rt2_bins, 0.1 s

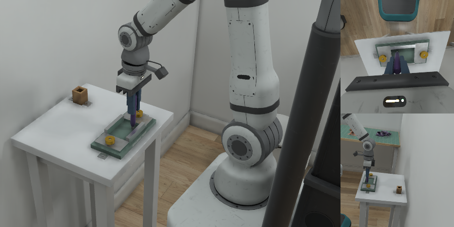R 423 -22 89, 0 2 -100, -10 99 2, 15. Base. Camera -211 815 803, 43 -70 -57, -83 -55 5

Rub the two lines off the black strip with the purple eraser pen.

0 128 138 128 128 128 128 255 128 128 128
